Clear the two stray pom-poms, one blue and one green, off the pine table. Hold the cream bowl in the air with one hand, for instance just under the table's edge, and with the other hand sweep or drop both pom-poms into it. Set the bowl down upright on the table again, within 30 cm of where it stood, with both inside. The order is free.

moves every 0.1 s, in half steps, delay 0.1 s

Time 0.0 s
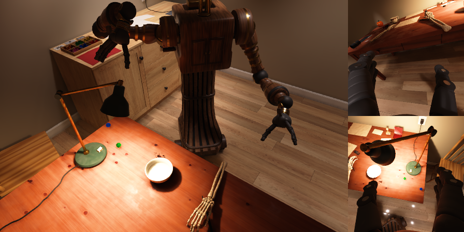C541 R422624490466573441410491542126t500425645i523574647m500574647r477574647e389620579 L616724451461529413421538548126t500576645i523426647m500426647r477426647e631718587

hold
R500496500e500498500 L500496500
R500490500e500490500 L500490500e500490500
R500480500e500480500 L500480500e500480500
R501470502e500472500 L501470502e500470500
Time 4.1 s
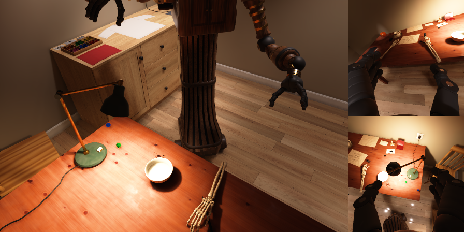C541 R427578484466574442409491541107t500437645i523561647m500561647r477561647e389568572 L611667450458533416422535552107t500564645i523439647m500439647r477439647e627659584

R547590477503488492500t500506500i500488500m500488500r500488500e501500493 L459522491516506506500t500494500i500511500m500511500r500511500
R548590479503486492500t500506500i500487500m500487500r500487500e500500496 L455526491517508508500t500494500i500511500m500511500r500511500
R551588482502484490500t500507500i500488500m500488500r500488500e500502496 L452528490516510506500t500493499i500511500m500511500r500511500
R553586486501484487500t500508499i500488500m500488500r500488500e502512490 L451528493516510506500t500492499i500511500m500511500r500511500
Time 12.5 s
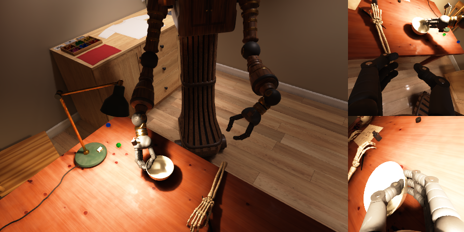C541 R453724419516561422404529503000t500492644i523503645m500507646r477505645e456651540 L555699442427561469443471577034t500527645i523475647m500475647r477475647e593649545

R568466531500480496500
R579472536500476496500
R581480537500476496500m500485493r500491496
R584486538500476496500
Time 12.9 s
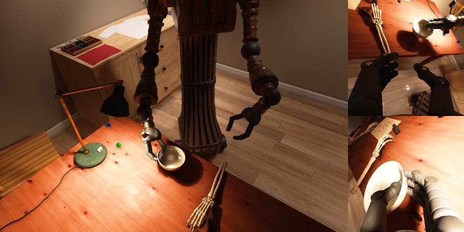C541 R469718426529560426406531489000t500492644i523502645m500507646r477503644e456656550 L555699442427560469443471577034t500527645i523475647m500475647r477475647e593649545

R582488538500476496500
R584488542502476495500
R583490540502476495500 L501498502
R581494537500476496500 L499500498
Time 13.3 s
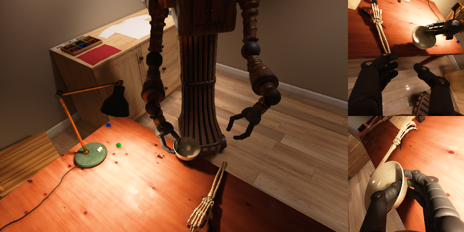C541 R485716434542560432409534474000t500492644i523502645m500507646r477503644e461660557 L556699443427560469443471577034t500527645i523475647m500475647r477475647e594649545

R580496535500476496500
R581498537502476495500
R582498539502478495500
R577498537500480496500
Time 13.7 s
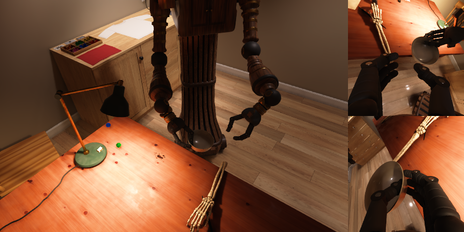C541 R504715442555559441416536459000t500492644i523502645m500507646r477503644e467662560 L556700442427561469443471577034t500527645i523475647m500475647r477475647e593648545

R566498532500480496500
R555498526501484497500
R540500517501488497500
R524500511
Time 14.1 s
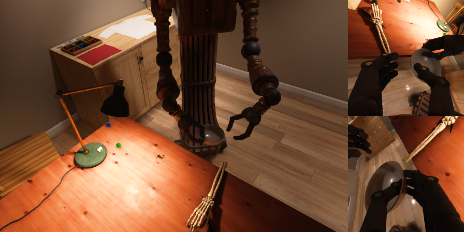C541 R520715450564558450424538447000t500492644i523502645m500507646r477503644e474663562 L556699442427560469443471577034t500527645i523475647m500475647r477475647e593649545

hold
hold
Ri500494497m500484492
hold
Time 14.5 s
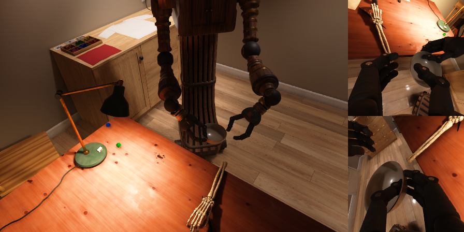C541 R522715451566558451426539446000t500492644i523502645m500507646r477503644e476663562 L556699442427560469443471577034t500527645i523475647m500475647r477475647e594649545

L500498500
hold
R499498503
L499498503
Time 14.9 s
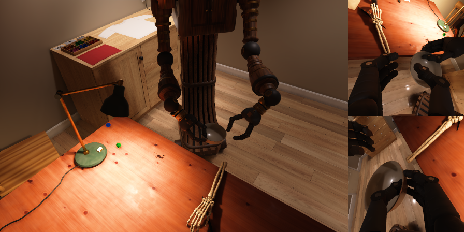C541 R522716451566558451425539446000t500492644i523503645m500507646r477503644e476663563 L555699442427560469443471577034t500527645i523475647m500475647r477475647e593649545

R502498499 L501500502
L502500499
hold
L499500503499500503500
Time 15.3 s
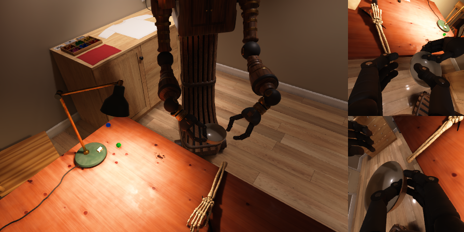C541 R522716451566558452426539446000t500492643i523503645m500507646r477503644e476663562 L556699442427560469443471577034t500527645i523475647m500475647r477475647e593649545

L491506510499500507500
L482518519499500513500
L469536520501500517500
L466552517501500517500
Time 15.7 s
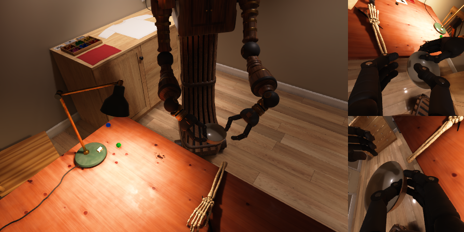C541 R522715451566558451426539446000t500492643i523503645m500507646r477503644e476663562 L553702445423555469445467577034t500527645i523475647m500475647r477475647e594650546

L469554509
L477550501499500503500t500495500i500505500m500505500r500505500
R500498500 L482538499t500494500i500506500m500506500r500506500
L487528501t500494500i500506500m500506500r500506500
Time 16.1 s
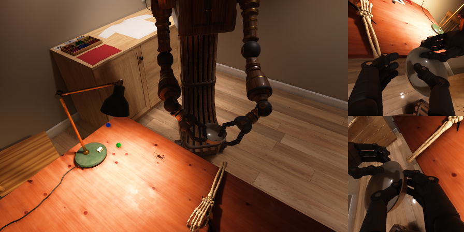C541 R522716451566558451426539446000t500492644i523503645m500507646r477503644e476663562 L546714446419550469448464577031t500525645i523477647m500477647r477477647e592646542

L494514502t500494500i500506500m500506500r500506500
L498502501t500494500i500506500m500506500r500506500
Lt500494500i500506500m500506500r500506500
Lt500494500i500506500m500506500r500506500
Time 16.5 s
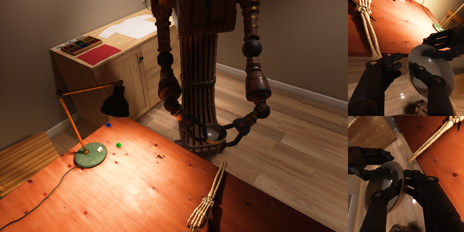C541 R522715451566558452426539446000t500492643i523503645m500507646r477503644e476663562 L546717446419550468448464577019t500519645i523483647m500483647r477483647e593643538

Ri500495498m500483492r500491495 L497500499t500494500i500506500m500506500r500506500
Lt500494500i500506500m500506500r500506500
Lt500494499i500506499m500506499r500506499
Lt500494499i500506499m500506499r500506499
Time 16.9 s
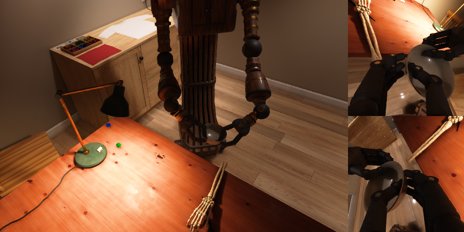C541 R522716450566558451426539446000t500492644i523503645m500507646r477502644e476663562 L545717446419550469448464577004t500512645i523490647m500490647r477490647e592642538

Lt500498499i500501499m500501499r500501499
R503498501 Lt500490496i500505498m500505498r500505498
Lt500481490i500509496m500510495r500508496
R501498502 L503498501t500476485i500512494m500514493r500512494
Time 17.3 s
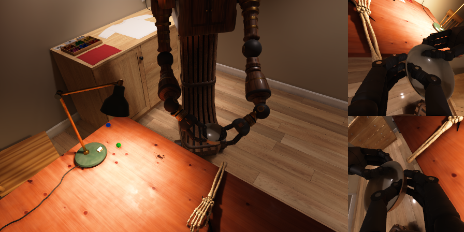C541 R522716450566558451426539446000t500492644i523503645m500507646r477502644e476663562 L545717446419550469448464577000t500509645i523494646m500492647r477495646e592643538

Lt500477486i500512494m500515493
Li500513494m500515493r500509496
Lt500478487
L504500500
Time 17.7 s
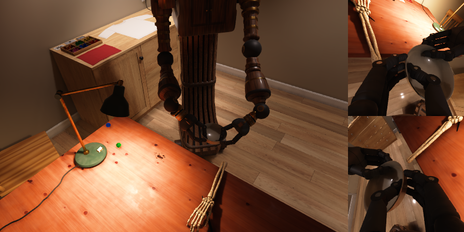C541 R522715451566558451425539446000t500492644i523503645m500507646r477502644e476663562 L545716446419550469448464577000t500507644i523495646m500493646r477497645e592643538

R500500500
R500500500t500516492i500496498m500487494r500494497
Rt500506497i500499499m500495498r500498499
Rt500499500i500501500m500501500r500501500
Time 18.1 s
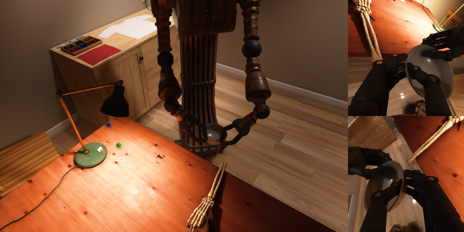C541 R522716450566558451426539446000t500492644i523503645m500507646r477502644e476663562 L545717446419550469447464577000t500507644i523495646m500493646r477497645e592643538

Rt500498500i500502500m500502500r500502500
Rt500497500i500504500m500503500r500503500
R496498502t500497500i500505501m500504500r500504500
Rt500495500i500508501m500505500r500508501 Li500511495r500511495
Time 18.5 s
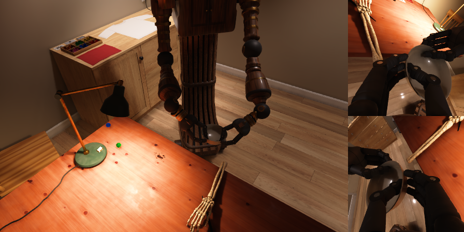C541 R522716450566558452426539446004t500488644i523506645m500510646r477505645e476663562 L546717446419550468447464577000t500507644i523496645m500493646r477496645e592643538

Rt500495500i500507501r500508501
Rt500497500
R501498502i500503500r500503501 L499496503
R501496502t500495500i500506500m500505500r500506501
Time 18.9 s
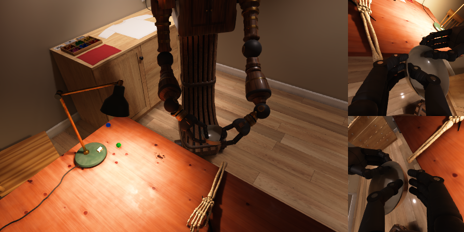C541 R522715451566558452426539446012t500484644i523513646m500514646r477513645e476663562 L546717447420550468447464577000t500507644i523496645m500493646r477496646e592643539

R495486498t500489501i500512500m500511500r500511501
R489472496
R481452497
R472438501 L498496501i500509495r500512493
